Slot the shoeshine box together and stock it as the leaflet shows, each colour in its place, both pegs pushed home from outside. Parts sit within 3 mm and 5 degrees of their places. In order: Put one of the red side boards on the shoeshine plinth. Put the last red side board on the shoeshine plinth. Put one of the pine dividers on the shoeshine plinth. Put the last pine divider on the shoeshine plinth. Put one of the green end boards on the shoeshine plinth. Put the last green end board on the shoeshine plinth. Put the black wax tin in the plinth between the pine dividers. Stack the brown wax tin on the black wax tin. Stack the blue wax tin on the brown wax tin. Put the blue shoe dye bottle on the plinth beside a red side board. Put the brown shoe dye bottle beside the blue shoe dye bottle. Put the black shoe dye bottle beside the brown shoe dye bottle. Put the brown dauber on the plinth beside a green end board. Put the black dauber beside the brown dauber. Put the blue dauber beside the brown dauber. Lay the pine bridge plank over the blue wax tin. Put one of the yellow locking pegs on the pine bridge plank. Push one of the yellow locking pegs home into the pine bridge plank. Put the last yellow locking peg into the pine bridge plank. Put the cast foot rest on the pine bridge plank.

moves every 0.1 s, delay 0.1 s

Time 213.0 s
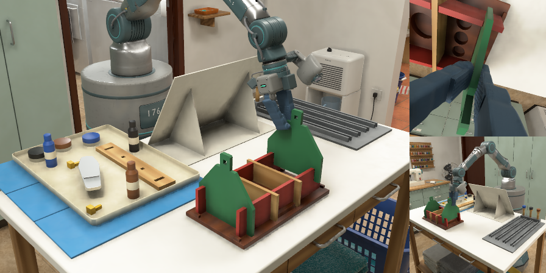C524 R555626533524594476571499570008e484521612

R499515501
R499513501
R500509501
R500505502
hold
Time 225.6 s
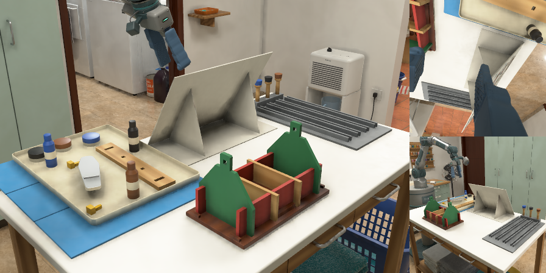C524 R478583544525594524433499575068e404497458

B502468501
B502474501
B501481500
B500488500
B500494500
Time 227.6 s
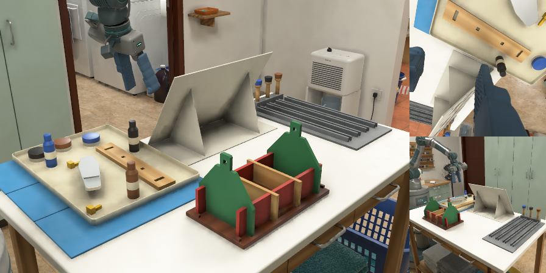C524 R446600546510597522417496556068e402496455

R450519512497491504500
R450519512497491504500
R450519512497491504500
R450519512497491504500
R450519512497491504500
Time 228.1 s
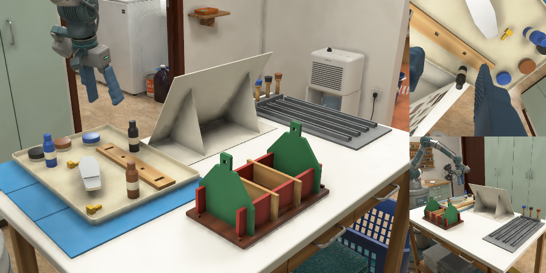C524 R417613554500599516409494540068e395500464

R450518512498491504500
R450518512498492503500
R451518512497492503500
R451519512497491503500
R451519513497491503500
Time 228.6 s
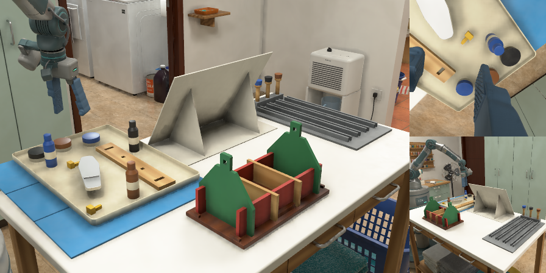C524 R393622561494599510404492527068e386507474

R450519512497491503500
R451519512497492503500
R454520511497492503500
R459521510497493502500
R473523506498495502500
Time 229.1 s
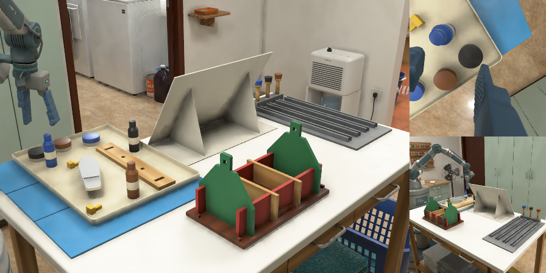C524 R366635568489599501401489512067e376519486

R487522501
R497513499
R500503498501500500500
hold
hold
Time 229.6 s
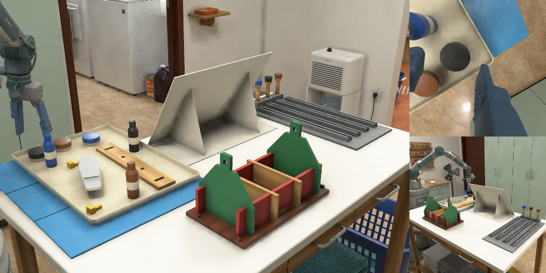C524 R364640568489599501401489511068e375522489

hold
hold
R501498499
hold
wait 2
R502506501
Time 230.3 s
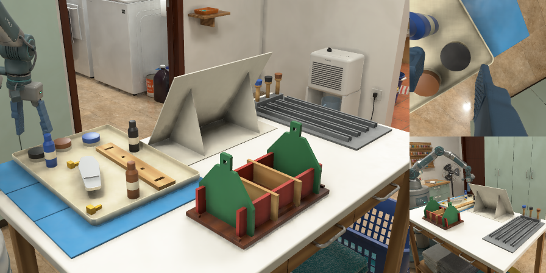C524 R364640568489599501401489511068e375522489

R503514503
R502521502
R500523500
R500524498
R500522498
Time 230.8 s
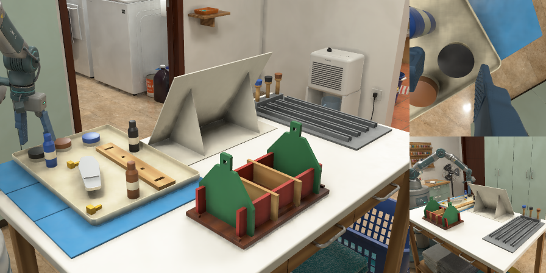C524 R365651570489599501401489511068e375529493

R502516498
R503508498
R502502498
hold
hold
